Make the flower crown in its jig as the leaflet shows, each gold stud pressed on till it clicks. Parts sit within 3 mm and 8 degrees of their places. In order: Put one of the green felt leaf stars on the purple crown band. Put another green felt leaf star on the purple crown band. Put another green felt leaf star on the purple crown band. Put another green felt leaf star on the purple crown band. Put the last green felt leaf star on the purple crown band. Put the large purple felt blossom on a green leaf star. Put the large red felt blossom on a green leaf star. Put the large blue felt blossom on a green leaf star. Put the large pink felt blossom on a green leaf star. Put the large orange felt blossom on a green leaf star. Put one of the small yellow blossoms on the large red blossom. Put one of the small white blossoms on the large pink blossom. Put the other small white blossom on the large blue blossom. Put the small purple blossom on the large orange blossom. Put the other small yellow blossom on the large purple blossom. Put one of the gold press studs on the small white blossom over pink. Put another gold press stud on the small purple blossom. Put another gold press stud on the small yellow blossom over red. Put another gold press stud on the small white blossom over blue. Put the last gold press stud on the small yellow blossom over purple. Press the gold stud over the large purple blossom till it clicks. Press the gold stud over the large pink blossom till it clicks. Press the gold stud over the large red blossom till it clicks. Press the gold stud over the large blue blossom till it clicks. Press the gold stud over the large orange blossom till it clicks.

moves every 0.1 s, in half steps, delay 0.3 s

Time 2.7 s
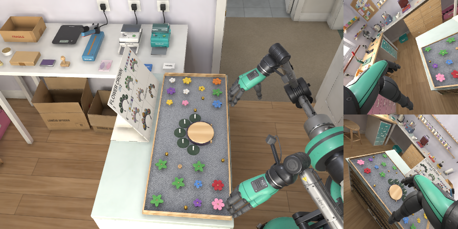C549 R560724456500600500403500477096t515488623i521606624m504606625r487607622l472604602e625745487 L544722351500600500597500524096t515512623i521394624m504394625r487393622l472396602e609702286

hold
B500498499
B501492496
R500500502 L500500502 B503483491
B504474486
B505466483
B506459479
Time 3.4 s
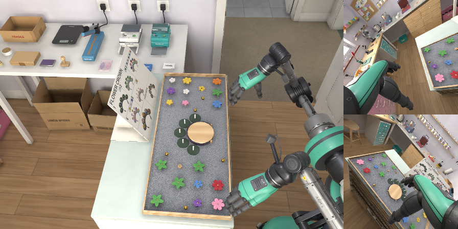C549 R560724458500600500403500477096t515488623i521606624m504606625r487607622l472604602e625745488 L543722353499600500597500523096t515512623i521394624m504394625r487393622l472396602e608702288

B506452476
B507447473
B507443471
B508440469
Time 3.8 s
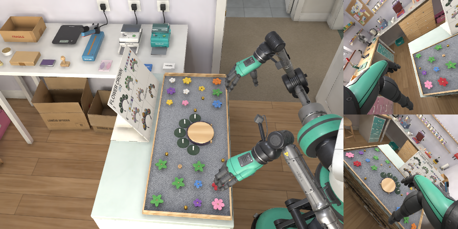C549 R559724479500600500401500483096t515488623i521606624m504606625r487607622l472604602e626745503 L537722375500600500598500517096t515512623i521394624m504394625r487393622l472396602e599702304

B508438468
B508438467
B507438467
B507440469
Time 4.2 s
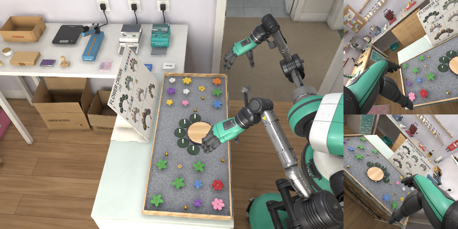C549 R561724511500600500400500492096t515488623i521606624m504606625r487607622l472604602e630745529 L529722410500600500600500509096t515512623i521394624m504394625r487393622l472396602e586702332

B508443471
B507447473
B506452475
B506458478
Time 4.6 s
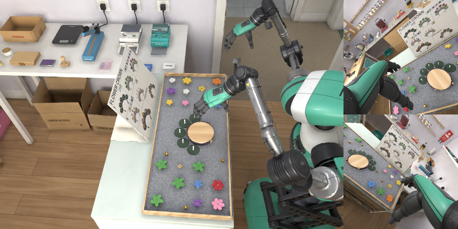C549 R567724546500600500400500501096t515488623i521606624m504606625r487607622l472604602e637745556 L525722448500600500600500499096t515512623i521394624m504394625r487393622l472396602e574702365

B505465482
B504473486
B503482490
B502490495
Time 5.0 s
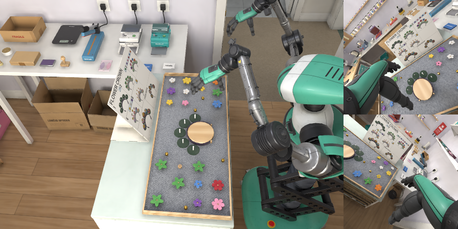C549 R573725571500600500400500508096t515488623i521606624m504606625r487607622l472604602e643745578 L524722477500600500600500492096t515512623i521394624m504394625r487393622l472396602e567702392

hold
hold
hold
hold
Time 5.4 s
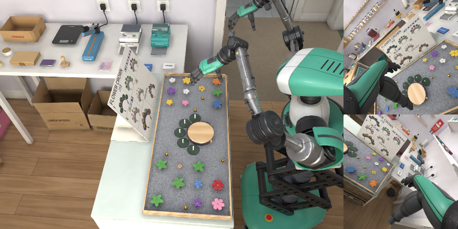C549 R575725580500600500401500511096t515488623i521606624m504606625r487607622l472604602e647745587 L524723486500600500599500490096t515512623i521394624m504394625r487393622l472396602e564702403

hold
hold
hold
R498500496
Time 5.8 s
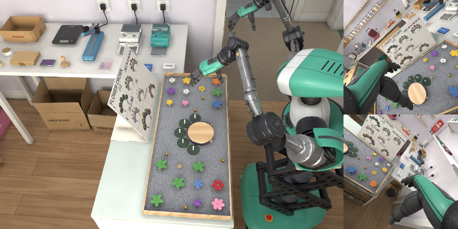C549 R575724579500600500401500511096t515488623i521606624m504606625r487607622l472604602e647745586 L524722485500600500599500490096t515512623i521394624m504394625r487393622l472396602e564702403

R494504496500498500500
R490506495500496500500
R488508495500496500500
R485510491500496500500e492506504
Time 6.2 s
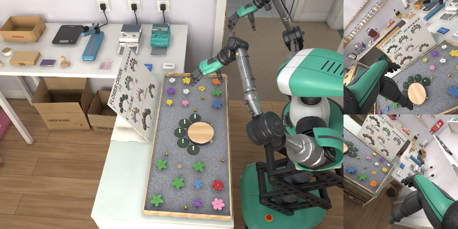C549 R574725579500600500401500510096t515488623i521606624m504606625r487607622l472604602e647745587 L524722486500600500599500490096t515512623i521394624m504394625r487393622l472396602e564702403

R481512489498494500500e488508503
R479512487498492502500e492504502
R475516485500492500500e490504505
R473516481500490502500e488504505
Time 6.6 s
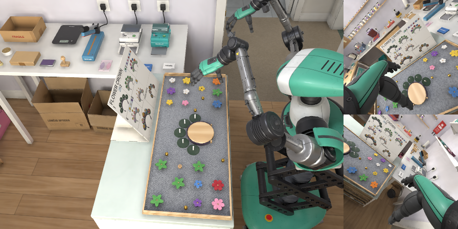C549 R572727578500600500400500507096t515488623i521606624m504606625r487607622l472604602e646745587 L524722486500600500599500490096t515512623i521394624m504394625r487393622l472396602e564702403

R473518479500490502500e488506505
R471520478500490502500e490504501
R469522476500488500500e486504501 Le498502500
R468522472500488500500e486502503
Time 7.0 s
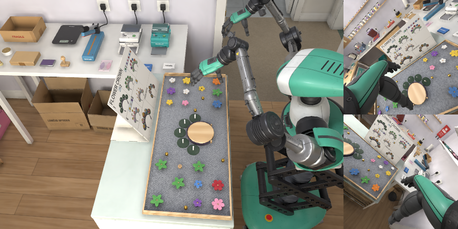C549 R566730574500600500400500500096t515488623i521606624m504606625r487607622l472604602e644746587 L524723486500600500599500490096t515512623i521394624m504394625r487393622l472396602e564702403

R468520468500488502500e486502501 Le498500500
R468526468500486500500e486502501
R468524466502486502500e484502501 Le504494498
R468528464502486500500e486500501
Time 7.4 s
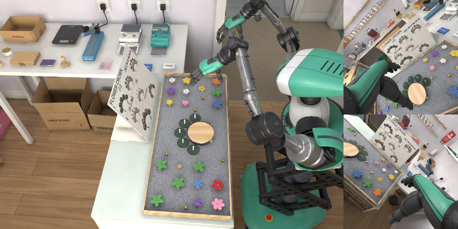C549 R560735569500600500400500492096t515488623i521606624m504606625r487607622l472604602e641747587 L524722486500600500599500490096t515512623i521394624m504394625r487393622l472396602e564703403

R470524464502486502500e486498501 Le502496500
R472530463500486500500e490498501
R474526463500486502500e488498501 Le500500498
R478530463502488500500e490498501
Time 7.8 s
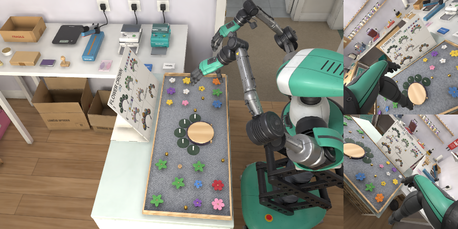C549 R553740562500600502402500482096t515488623i521606624m504606625r487607622l472604602e638747588 L524722486500600500599500490096t515512623i521394624m504394625r487393622l472396602e564702403

R480528463502488502500e492496498
R482532465502488500500e492498500 Le498502502
R484530469500488500500e494496498
R486528471500488500500e496492500
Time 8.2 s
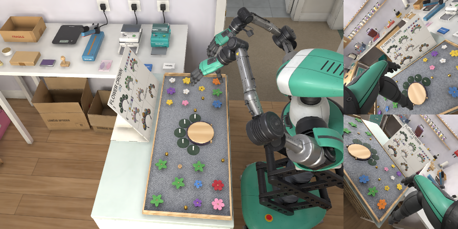C549 R548746554499600503404500473096t515488623i521606624m504606625r487607622l472604602e635746588 L524723486500600500599500490096t515512623i521394624m504394625r487393622l472396602e564702403

R488532473500490498500
R491530474500492500500
R493530476500492500500
R495530478500492500500
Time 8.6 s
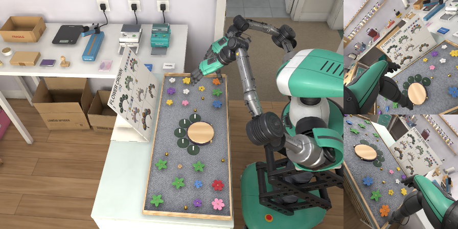C549 R544753548499600504407501464096t515488623i521606624m504606625r487607622l472604602e634744588 L524723486500600500599500490096t515512623i521394624m504394625r487393622l472396602e564703403

R497528480500494500500
R497526484498494500500e502500500
R497524486498494500500e502506502
R501524486498496500500e500510500
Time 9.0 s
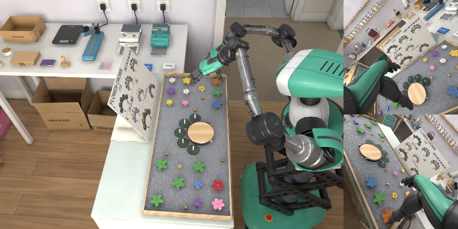C549 R543760543500600504409501459096t515488623i521606624m504606625r487607622l472604602e634744588 L524722486500600500599500490096t515512623i521394624m504394625r487393622l472396602e564703403

R501526486498496500500e498518500
R499518490498496500500e510486499 Le500500502
R502520492e506498502
R503520490498496498500e506498500
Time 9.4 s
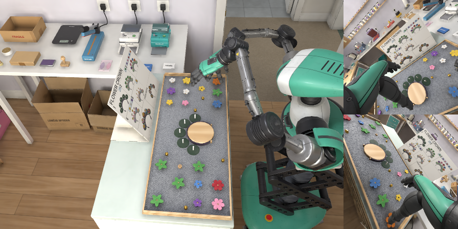C549 R543765540500600503410501456096t515488623i521606624m504606625r487607622l472604602e634745588 L524723486500600500599500490096t515512623i521394624m504394625r487393622l472396602e564703403

R503522490e504504500
R502518492498498500500e504508500
R500508494e504506500
R502508496498498500500e502504500
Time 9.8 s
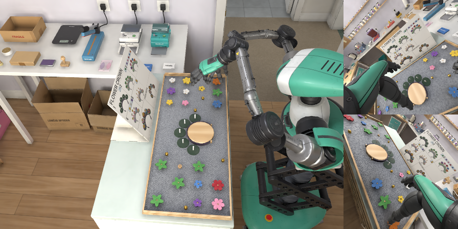C549 R543769537500600501412501453096t515488623i521606624m504606625r487607622l472604602e634745588 L525722486500600500599500490096t515512623i521394624m504394625r487393622l472396602e564702403

R502506498e502502500
Re500500498
Re500500498
Re500502498
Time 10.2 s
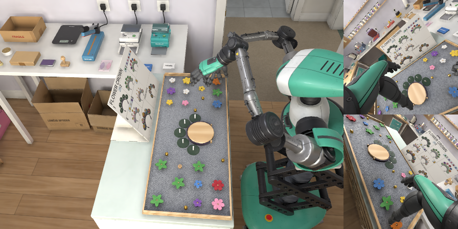C549 R543771536500600500413500452096t515488623i521606624m504606625r487607622l472604602e635746588 L524722486500600500599500490096t515512623i521394624m504394625r487393622l472396602e564703403

Re500502498
Re500500498
hold
hold
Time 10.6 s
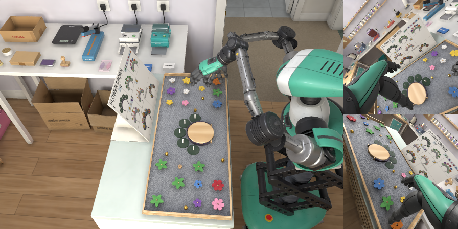C549 R543771536500600500413500452096t515488623i521606624m504606625r487607622l472604602e635746588 L524723486500600500599500490096t515512623i521394624m504394625r487393622l472396602e564703403

hold
Lr500502500
Li501500500m501500500r500520501l501508504
Li502500500r501552487l503537506
Li502500500m502500500r502562457l507561486
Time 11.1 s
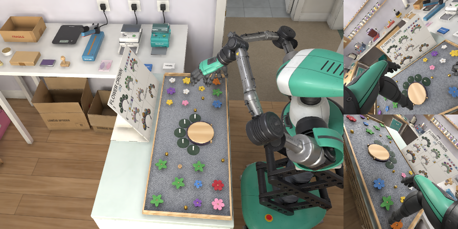C549 R543771536500600500412500452096t515488623i521606624m504606625r487607622l472604602e635746588 L524722486500600500599500490096t515512623i521394624m504394625r487393622l472396602e564703403

Lr502540448l506552460
Lr502513462l504525456
Lr501501488l500503475
Lr500500498l501500492
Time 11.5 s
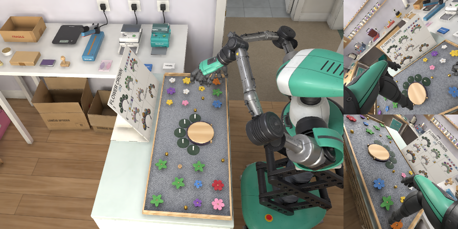C549 R543771536500600500412500452096t515488623i521606624m504606625r487607622l472604602e635746588 L524722486500600500599500490096t515512623i523395624m506394625r489456593l477449599e564703403

Lr500500497l500500495
Rr500499500 Lr500500498l500500498
Ri501500500m501500500r500480501l501492504 Lr500500498l500500498
Ri502500500m502500500r501448487l503463506 Ll500500499
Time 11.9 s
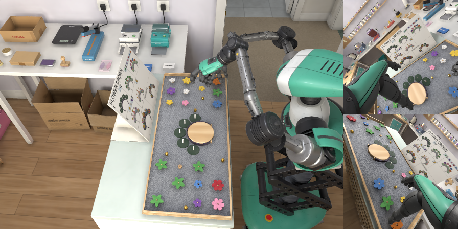C549 R543771536500600500412500452096t515488623i521606624m504606625r487607622l472604602e635746588 L524722486500600500599500490096t515512623i523394624m506394625r490460569l479461563e564703403

Ri502500500r502438457l507439486
Rr502460447l506448460
Rl504475456
Rr501499488l501496474
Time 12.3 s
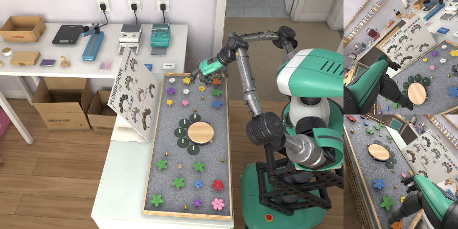C549 R543771536500600500412500452096t515488623i523605624m505606625r488566616l474578609e635746588 L524722486500600500599500490096t515512623i523394624m506394625r490460567l479461560e564703403

Rr500500498
Rt500502501i500494501m500497500r500500497l500501495 Lt500497501i500506501m500503500
Rt500508501i500489501m500492500 Lt500492501i500511501m500508500
Rt500511501i501486501m500488500 Lt500488501i501514501m500512500
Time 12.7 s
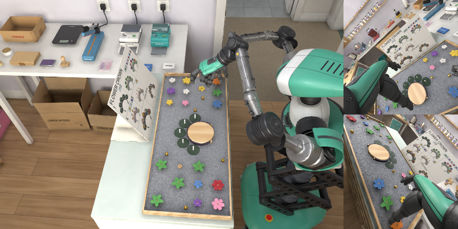C549 R543771536500600500412500452096t515488623i523606624m506606625r490540570l479538564e635746588 L524722486500600500599500490096t515512623i523394624m506394625r490460567l478461560e564703403

Rt500512501i501488500m500488500 Lt500489500i501512500m500512500
Rt500512500i500489500m500488500 Lt500488500i500511500m500512500
Rt500512500i500489500m500488500 Lt500488500i500511500m500512500
Rt500512500i500495500m501488500 Lt500486500i500505500m500512500
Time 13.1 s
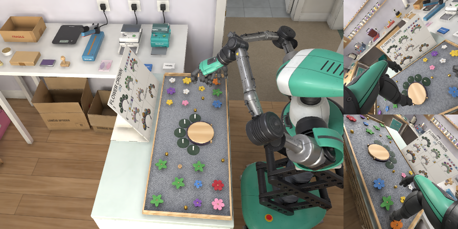C549 R543771536500600500412500452082t515497624i524592626m506596625r490540566l478539560e635746588 L524722486500600500599500490081t515502624i524408626m506404625r490460567l478461560e564703403

Rt500510500i500495500m501495500 Lt500495500i500505500m500505500
Rt500503500i500496500m500495500 Lt500497500i500504500m500505500
Rt500503500 Lt500501500i500501500m500501500r500500499
Rt500505499i500497499m500496499r500500499 Lt501485498i499507499m500508498r500499498l501500498
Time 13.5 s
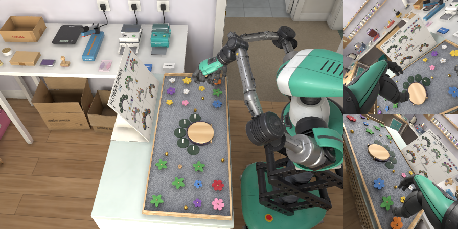C549 R543771536500600500412500452054t515512625i524581626m506581625r490540566l478539560e635746588 L524722486500600500599500490053t515487624i524419626m506419625r490460567l478461560e564703403

Rt501521496i499490498m500489497r500500497l501500498 Lt500499500i500501500m500502500r500499500l501500499
R500502498t500503500i500498500m500498500r501500500l501500500 L500500498t500490499i500506499m500505499r500500499
R502512498t500494501i500503501m500503501r500500501 L493506488500498500500t499505501i500498500m500498501r500500501l500500501
R502524496t499489502 L487514475
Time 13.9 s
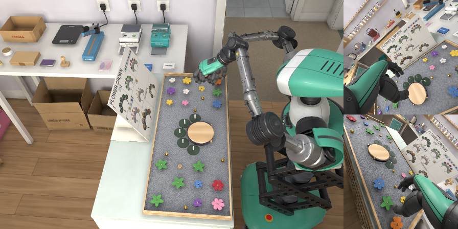C549 R543771536500600500412500452043t515518624i524576625m506577625r490540566l478539560e635746588 L524722486500600500599500490040t516480624i523425625m506424624r490460565l479461559e564703403

R502542496500502500500 L473526451500494500500
R502554494 L462534430500492500500t500502500
R502552496 L453540414500490500500
R502542498 L451542409500490500500e500526428
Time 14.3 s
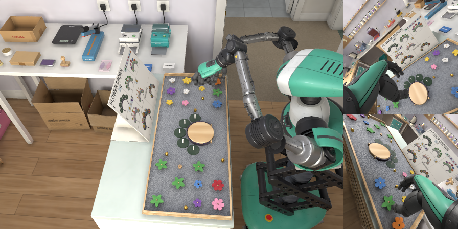C549 R543775536500600500412500452044t515517625i524576626m506577625r490540566l479539560e635747588 L522725482500600500600500491044t515483625i523424625m506423625r490460566l479461560e563704401

R502528498 L449542407500490500500
R500516500 L451538407500488500500
R500506500 L449538407500488500500
R500502500 L449540407498490500500e511530443
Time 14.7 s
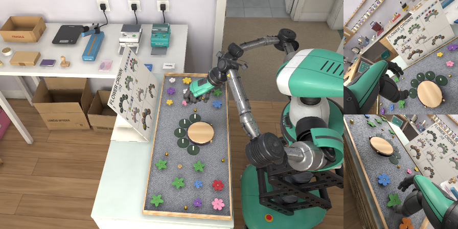C549 R543786535500600500412500452046t515516625i524577626m506577625r490540566l479539560e637750588 L512733464500600500600500498046t515484625i523423625m506423625r490460566l479461560e562709387

L449540405498490500500e515528445
L449538407500488500500e515526451
L449538407500488500500
L451540407500490500500
